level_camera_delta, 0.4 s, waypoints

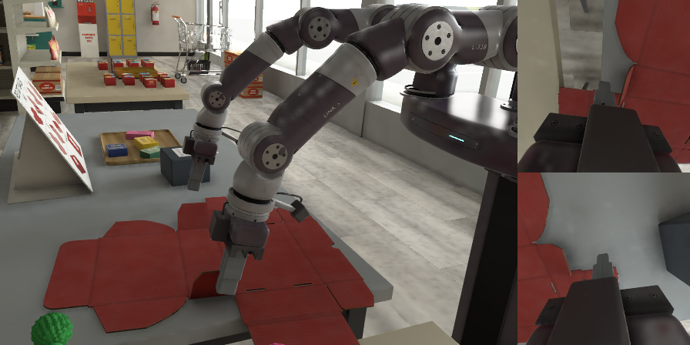R -141 424 1050, -22 97 -5, -24 0 97, 0. L -32 408 607, -22 97 -5, -24 0 97, 0. Base. Camera 472, 1 34 94, 100 -4 0

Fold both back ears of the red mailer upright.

R499516495500500501500 L495511521500500501500 B500500500
